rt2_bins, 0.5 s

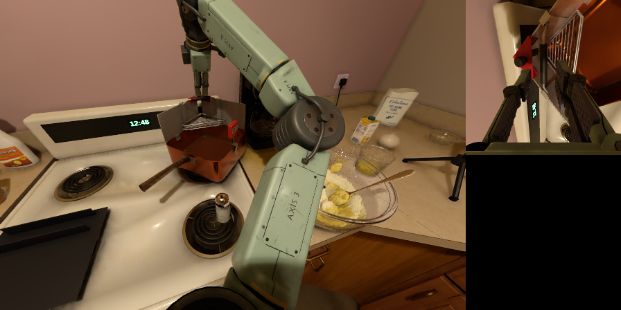R 836 -91 1203, 50 1 -86, -86 0 -50, 34. Base. Camera 238 -26 1359, 75 -23 -62, -30 -95 0

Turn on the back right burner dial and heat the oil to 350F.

0 128 128 128 128 128 128 183 122 129 128
